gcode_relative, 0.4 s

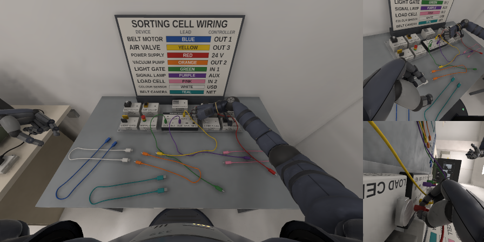R 635 -68 857, 58 54 -61, -64 77 7, 0, tips 13 37 124, 16 58 126, 6 45 63, -10 43 56, -22 42 51. L 341 410 1080, -41 -64 -65, -91 35 23, 16, tips 15 -25 125, 15 -68 125, 6 -43 75, -10 -40 66, -22 -39 60. Base. Head 0 50. Camera 127 0 1417, 64 0 -77, 0 -100 0

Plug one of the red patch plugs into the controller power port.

T1 G91 G1 X0.0 Y0.1 Z0.4 A0.0 B0.0 C0.0 S2.3
T1 M100 (thumb) -3.3 -37.2 15.4
T1 M100 (index) -7.4 37.6 17.3
T1 M100 (middle) 0.5 -0.6 7.3
T1 M100 (ring) 0.1 -1.8 6.9
T1 M100 (little) 0.0 -1.7 5.1
